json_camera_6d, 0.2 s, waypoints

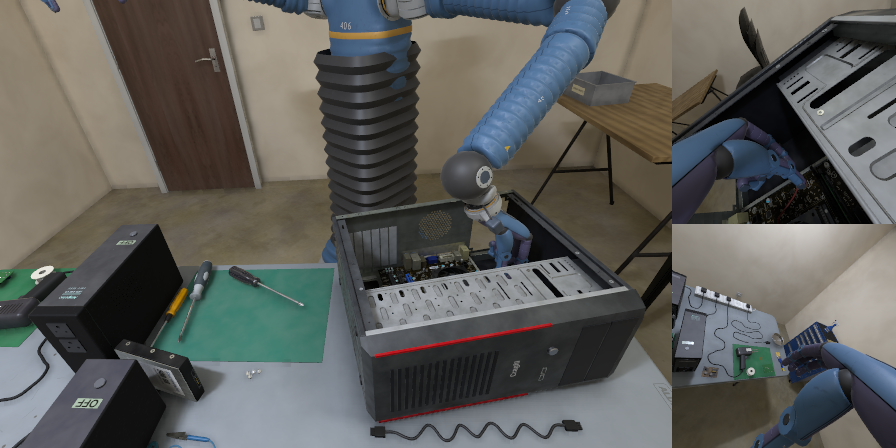R -558 -502 805, 10 83 55, -76 42 -50, 116, tips 15 -27 139, 23 111 142, 6 111 142, -11 112 137. L 328 108 717, -1 92 39, -98 8 -20, 1, tips 17 -30 144, 16 -56 143, 6 -35 81, -9 -31 70. Camera 598, -9 -83 -55
{"right": {"position": [-0.558, -0.502, 0.805], "rotation": [0.643, 0.372, -0.669, -0.760, 0.419, -0.497], "gripper": 0.116, "thumb": [0.015, -0.027, 0.139], "index": [0.023, 0.111, 0.142], "middle": [0.006, 0.111, 0.142], "ring": [-0.011, 0.112, 0.137]}, "left": {"position": [0.328, 0.108, 0.717], "rotation": [0.209, 0.386, -0.899, -0.978, 0.075, -0.195], "gripper": 0.001, "thumb": [0.017, -0.030, 0.144], "index": [0.016, -0.056, 0.143], "middle": [0.006, -0.035, 0.081], "ring": [-0.009, -0.031, 0.070]}}

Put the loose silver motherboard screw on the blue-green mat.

{"right": {"position": [-0.557, -0.502, 0.805], "rotation": [0.643, 0.370, -0.670, -0.760, 0.418, -0.498], "gripper": 0.116, "thumb": [0.015, -0.027, 0.139], "index": [0.023, 0.111, 0.142], "middle": [0.006, 0.111, 0.142], "ring": [-0.011, 0.111, 0.137]}, "left": {"position": [0.329, 0.120, 0.702], "rotation": [0.209, 0.385, -0.899, -0.978, 0.075, -0.195], "gripper": 0.001, "thumb": [0.015, -0.028, 0.144], "index": [0.015, -0.056, 0.143], "middle": [0.006, -0.035, 0.082], "ring": [-0.008, -0.031, 0.069]}}
